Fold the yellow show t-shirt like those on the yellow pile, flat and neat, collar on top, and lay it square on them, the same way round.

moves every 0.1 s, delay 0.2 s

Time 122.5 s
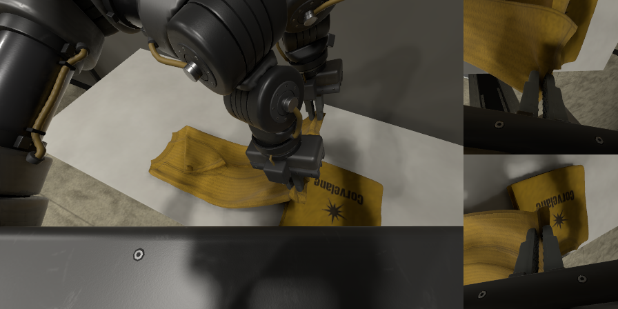C560 R551586327541589481581454462008e566488312 L530586282541589481581455462007e449520328 E500560

R467503512505500510500 L466503512504500510500
R466503512505500510500 L466504512504500510500
R466504512505500510500 L467504512504500510500
R467505512505500510500e497505503 L467504512505500510500
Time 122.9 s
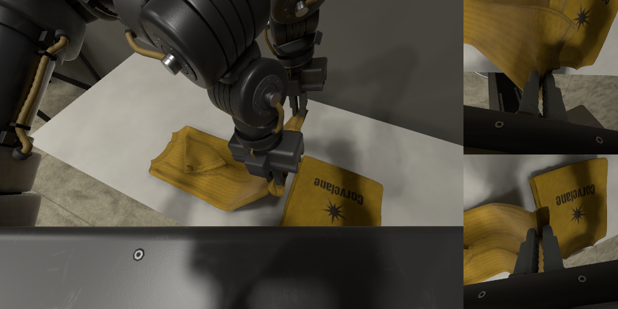C560 R538587332529595486586468460008e566490314 L517587286529595486586468460007e444515327 E500560

R467506511505500510500 L467505511505500510500
R467506511505500510500 L467506511505500510500e491487495
R467508511504500509500 L468509511504501509500e489482493
R468512511503500508500 L468512512503500508500e487485494
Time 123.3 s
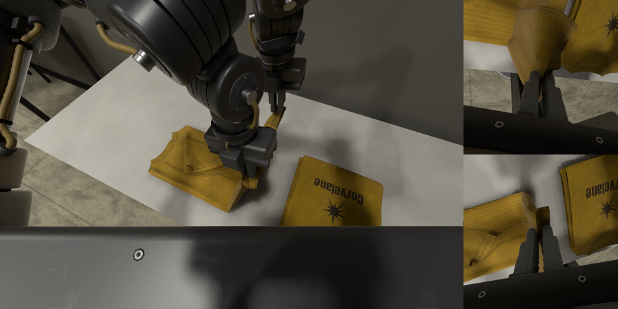C560 R524589337516598493589483458007e564492316 L503589291516598493589482459007e439510325 E500560

R468518510503500507500 L467518511503500507500
R468524511503500506500 L467524511503500506500
R468530511503500506500 L468530510503500506500e492513506
R468533511503500506500 L468533511503500507500e496508503
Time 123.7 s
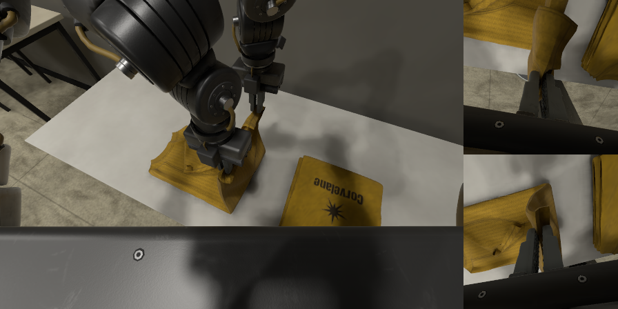C560 R513595340507600496590492458007e559499320 L492595295507600497590492458006e434509325 E500560

R470535510503500506500 L469534511503500507500e498510504
R471535510504500506500 L470534510503500506500e497518507
R471533511503500506500 L471533511503500505500e496521507
R471531512503500506500 L472531512502500505500e496513504
